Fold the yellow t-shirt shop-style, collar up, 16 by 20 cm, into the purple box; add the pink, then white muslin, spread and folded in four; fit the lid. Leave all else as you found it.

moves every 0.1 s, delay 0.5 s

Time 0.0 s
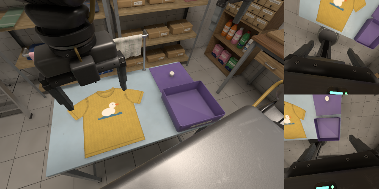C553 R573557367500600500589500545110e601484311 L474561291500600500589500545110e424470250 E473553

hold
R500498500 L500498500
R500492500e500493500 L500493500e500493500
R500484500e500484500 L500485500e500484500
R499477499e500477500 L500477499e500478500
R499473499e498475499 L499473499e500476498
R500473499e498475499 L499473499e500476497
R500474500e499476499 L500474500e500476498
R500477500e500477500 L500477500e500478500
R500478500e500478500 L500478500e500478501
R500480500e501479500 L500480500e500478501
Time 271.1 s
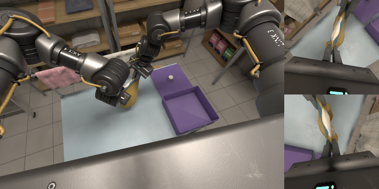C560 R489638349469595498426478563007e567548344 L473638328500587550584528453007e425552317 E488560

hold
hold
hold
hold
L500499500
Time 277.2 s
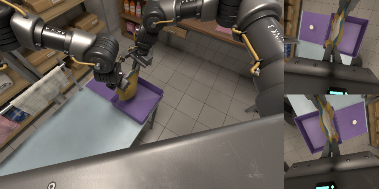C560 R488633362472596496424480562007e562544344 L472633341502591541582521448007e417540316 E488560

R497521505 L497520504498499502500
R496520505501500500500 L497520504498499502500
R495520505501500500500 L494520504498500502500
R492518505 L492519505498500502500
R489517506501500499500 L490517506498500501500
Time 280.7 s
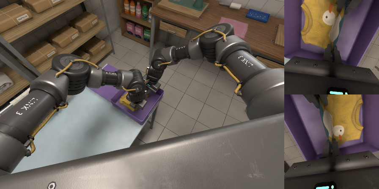C560 R507685355482598496420488558007e563576340 L492685333498598519582513444007e443582311 E488560

hold
hold
hold
hold
hold
hold
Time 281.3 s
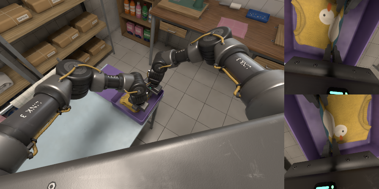C560 R509687353484599495420490558007e564577340 L494687332499598517582510444007e444585310 E488560

hold
R503503498499500499500 L502503498499501498500
R505507496498500497500 L505507496498501497500
R507510495497499496500 L507510495497501496500
R506509495497499496500 L508510495497501496500
R507509495497499496500 L507509496497501496500
R507509495497500496504 L506508496498500496504
R506506496498500496500 L505506496498500497500
R503502497499500497515 L504503497498500498513
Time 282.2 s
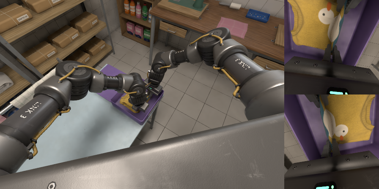C560 R511689352487599493419493558007e562579340 L496690330503599515582506443007e444586309 E488560

R502500499499499498500 L503500498499501498500
R502500499499500499510 L502499498499501498510
R503500499499500499500 L502499498
R502500498499500499500 L502500499499500499500
R502500499
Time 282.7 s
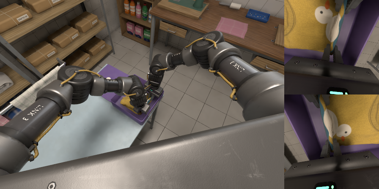C560 R514693350493599488418501558022e559581339 L498693329508599511582499442022e443589308 E488560

hold
hold
hold
hold
hold
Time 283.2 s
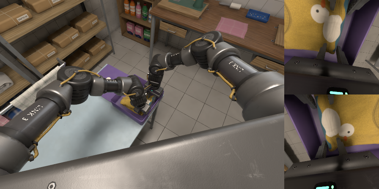C560 R515693350495599487418503557032e558581339 L499693328511599509581497442032e442590308 E488560

R500497500 L500497500
R500494500 L500494500
R500491500 L500491500501500501500
R500489499501500501500 L500490499
R499488499 L500488499501500501500
R500488500501500501500 L500488500
R500488500501500501500 L500488500501500501500
R500489500501500501503e506489503 L500488500501499501503
R500491500500500501500 L500491500
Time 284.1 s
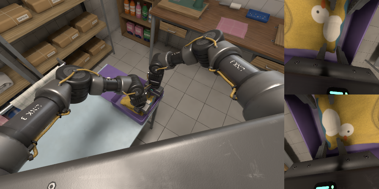C560 R515690350494599487418503557032e560578340 L499690328510599510581498442032e442588309 E488560

R500494500 L500494500500500501500
hold
R500499499
hold
hold
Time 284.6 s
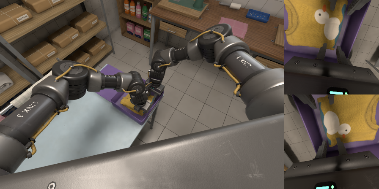C560 R515685349492599489418500557035e563574341 L500684328509599512582500442035e441584310 E488560

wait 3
R497501502 L497500501
R495502504500500500497 L494501503500500500497
R491504505 L491504506
R489505506 L490506507
R489508507 L490508507e496501500
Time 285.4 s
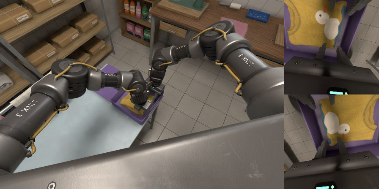C560 R515683349492599488418500557035e563573341 L500683328508599512582500442035e442584311 E488560

R491510507 L491510506e496502499
R493512505 L493512505e498505498
R494513503 L494514503e499507497
R496514502 L495514502
R497514502 L497514502
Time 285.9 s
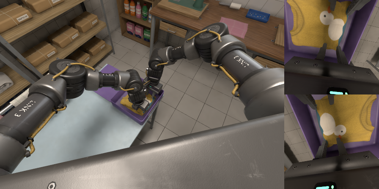C560 R511686352492599488418500557032e558575340 L496686331508599511582500442032e439584311 E488560

R499512501 L499511501
R500508501 L500508500
hold
R500501499
hold
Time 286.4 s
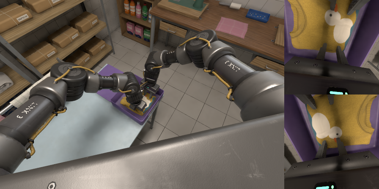C560 R508692354492599488418500557032e552581338 L493692332508599511582500442032e439588309 E488560

hold
hold
hold
hold
L500500500
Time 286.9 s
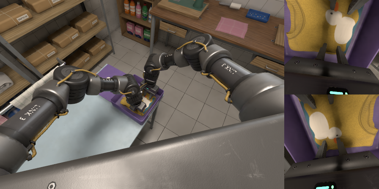C560 R508694354492599488418500557032e551583338 L493694332508599512582500442032e440589309 E488560

hold
R500501500 L500501500
hold
L500501500
R500501500
L500501500
R499502499
L500501500
hold
R500501500 L500501500
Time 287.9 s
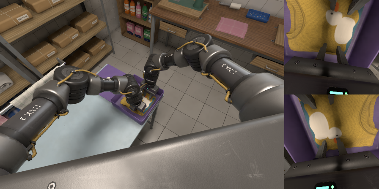C560 R508695354492599489418500557032e551583338 L493695333508599511582500442032e440590308 E488560

hold
hold
hold
hold
hold
hold
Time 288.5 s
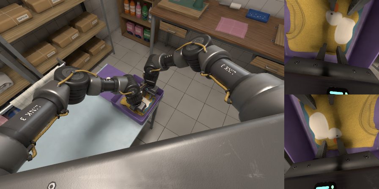C560 R508695354492599489418500557032e551583337 L493695333508599511582500442032e440590308 E488560

hold
R501500499 L501500499
R502501499 L502501499
R504501498 L504501498
R505501497 L505501497
R505501496 L505500496
R505501497 L505500496
R505501496 L505501497
R505500496500501500500 L505501497
R505501497 L504501497
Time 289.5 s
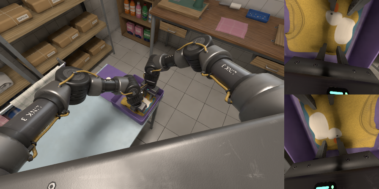C560 R509696353492599489418500557032e552583337 L494696332508599512582500442032e441590308 E488560

R505501497 L504501497
L504501497
R502500498
R501501499
hold
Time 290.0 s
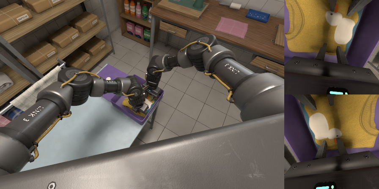C560 R511696352492599489419500558032e556583338 L496696330508599512582500442032e443591308 E488560

hold
hold
hold
hold
hold
hold
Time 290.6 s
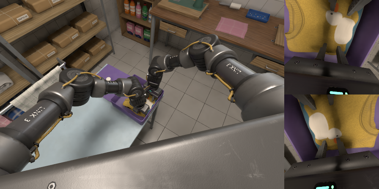C560 R512696351492599489419500558032e557583338 L497696330508599512582500442032e443591307 E488560

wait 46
R500496500 L500496500
R500491500 L500491500
R499484501500499500500 L499484500
R497480502 L497480501
R493480505 L493480504
R489484507501500501500 L488484506501500501500
R484489510502500502500 L484490510501499502500
R482493512502501503503 L481494512502499503500
R480496513502501504500 L480496514502499503500
R480498513502501504500 L480497514502500503503e493493503
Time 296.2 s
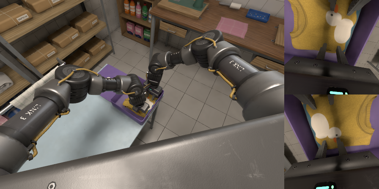C560 R511689351492599489418500557032e558578340 L496689330508599512582500442032e440587310 E488560

R479499513502500503500 L480499514502500503500e494493503
R480500513502500503500 L481500513502500503500
R480502513502500503500 L480503513502499503500
R481505513502501503500 L480505513502499503500
R481508513502501502500 L481508512502499502500
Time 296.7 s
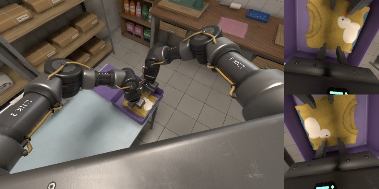C560 R503685357487599492419494558035e554577340 L488685336504599515582505443032e435583311 E488560

R483509511502500502500 L483509511502500502500
R486508509 L486508509
R491506506501500501500 L491506506
R496503503
hold
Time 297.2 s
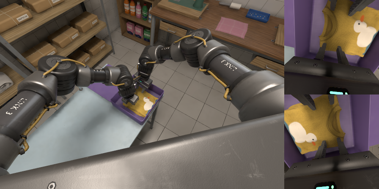C560 R493686364482598495420489559035e544580337 L478686342499598518582511444035e432582312 E488560

hold
L500500500
hold
R500500501500500500494 L499500500500500500494
R501501503 L499501499
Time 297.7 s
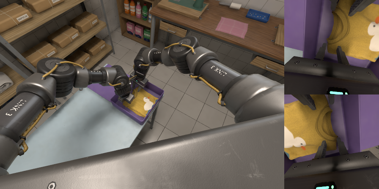C560 R488689367481598496420486558035e538583335 L473689346497598519582513444035e431583311 E488560

R503502504500500499488 L499502498500500500486
R504502504 L499502498
R503502504500500499493 L499502498500500500493
R503502505 L498502498
R503502505499500500494 L498502498499500499494
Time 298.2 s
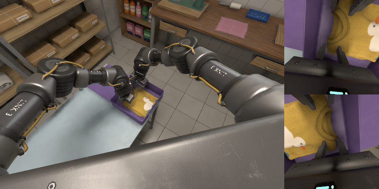C560 R488689368481598496420486558029e538583335 L473689346497598519582513444035e431583311 E488560

R503501505
R502501503 L499501499
R502501502
R501502500 L500502499
R500504500500500499500 L500504500
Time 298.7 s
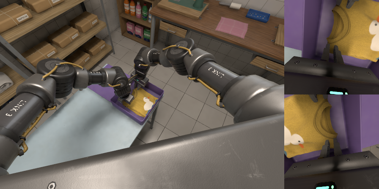C560 R490690370482598496420487558008e536585334 L472690345497598519582513444008e430584311 E488560

R500506500 L500506500
R500507500 L500507500500500499500
R501508501 L500507500
R501508500500500499500 L499507500
R500508500 L500507499499500500500
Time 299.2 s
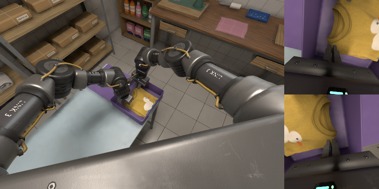C560 R491691371482598495420488558006e534586332 L472691344498598518582512444006e429585310 E488560

R500507501 L500508499
R500505500 L500506499
R500503500 L500503500500500499500
hold
R500501501499500500500
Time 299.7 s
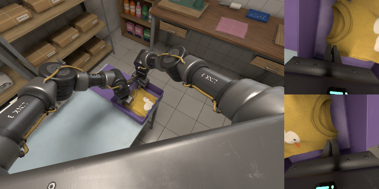C560 R491695371483598495420489558006e529590329 L472695345499598518582511444006e430588309 E488560

hold
hold
hold
hold
hold
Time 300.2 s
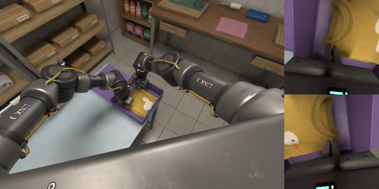C560 R491696372483598495420489558006e527592327 L472696345500598517582510444006e430589309 E488560

R500501500
hold
hold
hold
R500501500
hold
L499500500
hold
L499501500
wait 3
R499501500
L499501501
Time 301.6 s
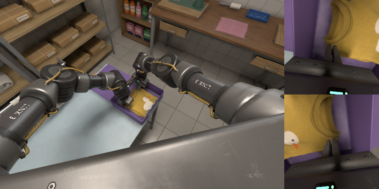C560 R491696372483598494420490559006e526593326 L472696345500598517582510444006e430589309 E488560

R497501499
R496501499 L498500502
R495501498 L498500502
R494500498 L497501503500500501500
R493500498501500500500 L498501503
R494500498
R495501498 L498500502
R495501499 L498500503
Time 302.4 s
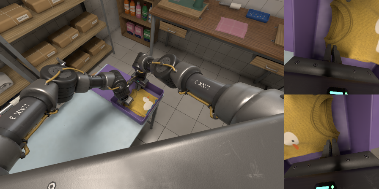C560 R490697371483598494420490559006e525593325 L471696345500598517582510444006e430588309 E488560

R494500498 L498500503
R495500498 L498501502
R496500499 L498501502
R497501499
L499500501
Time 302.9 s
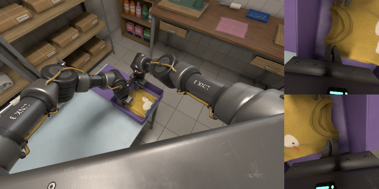C560 R488696370483598495420489558006e523593324 L471696346499599517582510444006e430588309 E488560

hold
hold
hold
hold
hold
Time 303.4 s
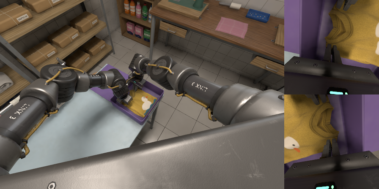C560 R486696370483598495420489559006e521594323 L470696347499599517582510444006e430588309 E488560

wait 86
R500493500 L500492500
R500484500500500500503 L501482500500501500500
R500471500500501500500 L501470501501502500500
R500462499501501502500 L503463499502503500503
R501455499502502504500 L504458499505505500500e485470509
R502456498502504506503 L505458498507508500505e485469508
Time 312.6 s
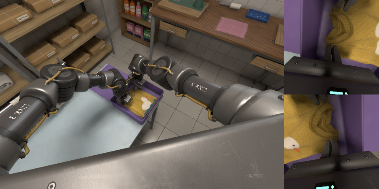C560 R486696370483599495420489558006e522593324 L470695347499599517582510444006e430588309 E488560

R503460497503505508500 L505461498509511500500e485471506
R504465496504506510504 L504465500510512499503
R505473494505506511500 L501473501511513499500
R508480492505506511503 L497480501512513499503
R510484489505506511500 L492485499513514499500
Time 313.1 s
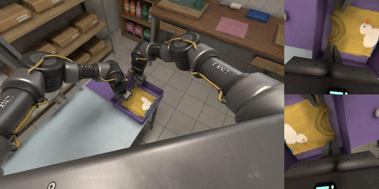C560 R486678369479598499422484561010e542577338 L471677346501597523578514439011e422575313 E488560

R511486486505506511500 L488486497513514499503
R513487482505506511500 L484487495512514499500
R514488480505506511505 L482488495512514499503e462493488
R516489479505506511500 L480490494512514499500
R517490477505506511503 L477491494512514499500e451505476
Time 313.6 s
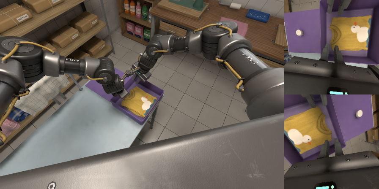C560 R489664366462592510433465566017e568573341 L471664347510591541563527427017e411566313 E488560

R518491476505506511500 L475491493512514499500e443517465
R518493475504507510500 L473492492512514499505e441523457
R518494473504507510500 L471493491512514499500e444523452
R519494472505506511504 L470493491512514499500e450522449
R521495472505506511500 L470493492513514499500e457515451
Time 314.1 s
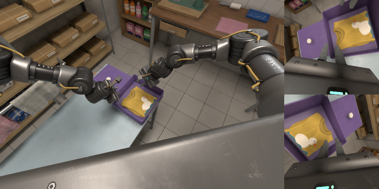C560 R497658357448582523449448569025e591577335 L462658344523580555544542421023e391564306 E488560

R523495471505507511503 L469494492513515499504e463506455
R523496471505507510500 L467495491513515499500e469504457
R522497470505507510500 L466496491513514499500e471504455
R522497470505507510500 L464497490512514499500e476502458
R522497470505506510500 L464497491511514499503
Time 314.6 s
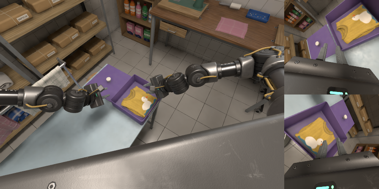C560 R507655343438569536468435569029e612585321 L447655340538568563526557423028e366574283 E488560

R519498476505505508500 L471498492509511499500
R514499484504504506503 L482499495507507500500
R507500493 L492500498503504500500
hold
hold
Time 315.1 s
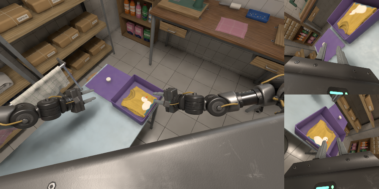C560 R518653328432555549488426566032e627595301 L430653335555554564509573432035e352575263 E488560

hold
hold
R500500499
hold
hold
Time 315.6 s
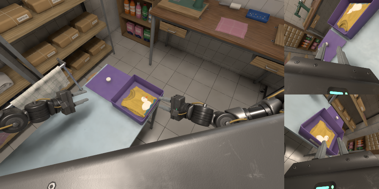C560 R522652324432550553494423564035e629598294 L424652334559550563505577436035e350574259 E488560

L500500500
hold
hold
B500500504
B501500512
B502500522
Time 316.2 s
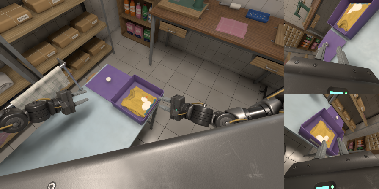C560 R521652324431550553494423564035e629598294 L425652334559550563505577436035e350574259 E488560

R499500500 B502500531
R498500500 L498500500 B503500539
L498500499 B503500546
B504500553
B504500560
L500500499 B505500567
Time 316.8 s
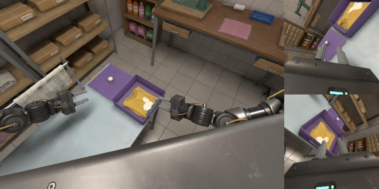C560 R521652324431550553494423564035e628598296 L424652334559550563505577436035e349574257 E488560

R499500500 B505500573
L499500499 B506500577
B506500581
B506500582
R500500500 B506500584
